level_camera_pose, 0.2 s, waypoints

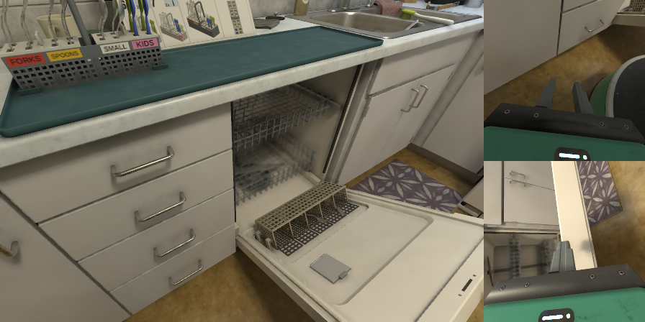R 595 550 177, 16 43 89, 31 83 -46, 0. L -435 699 -30, 16 66 73, 98 0 -21, 31. Base. Head -3 41. Camera 1109, 0 66 75, 100 0 0
R649637294516543589531583454000 L391675242516566573598500479031 B500500500 E500500

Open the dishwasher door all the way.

R641640310526562574544561433000 L391675242516566573598499479031 B500500499 E504499
